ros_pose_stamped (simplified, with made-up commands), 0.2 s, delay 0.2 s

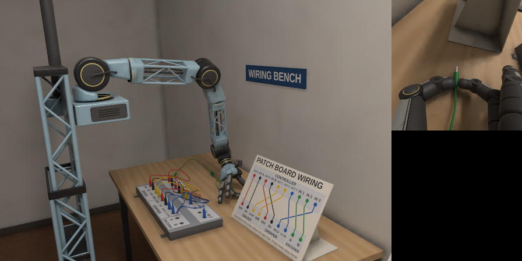R 695 -91 16, 1 -74 -68, -98 -15 15, 5, tips 0 -16 158, 30 108 170, 0 12 159, -30 113 166. Base. Camera -149 -1488 765, 39 89 -24, 91 -41 -5
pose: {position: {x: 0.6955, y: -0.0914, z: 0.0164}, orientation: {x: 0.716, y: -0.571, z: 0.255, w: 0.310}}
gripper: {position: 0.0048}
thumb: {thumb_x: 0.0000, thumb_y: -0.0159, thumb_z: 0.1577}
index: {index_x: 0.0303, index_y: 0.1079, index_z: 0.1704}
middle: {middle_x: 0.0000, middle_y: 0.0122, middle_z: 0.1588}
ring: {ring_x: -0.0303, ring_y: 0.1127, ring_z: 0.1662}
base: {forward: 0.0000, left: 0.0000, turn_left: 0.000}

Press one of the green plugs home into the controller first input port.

pose: {position: {x: 0.6966, y: -0.0911, z: 0.0509}, orientation: {x: 0.715, y: -0.572, z: 0.257, w: 0.309}}
gripper: {position: 0.0000}
thumb: {thumb_x: 0.0000, thumb_y: -0.0098, thumb_z: 0.1549}
index: {index_x: 0.0303, index_y: 0.1073, index_z: 0.1701}
middle: {middle_x: 0.0000, middle_y: 0.0043, middle_z: 0.1549}
ring: {ring_x: -0.0303, ring_y: 0.1000, ring_z: 0.1740}
base: {forward: 0.0001, left: 0.0000, turn_left: 0.000}
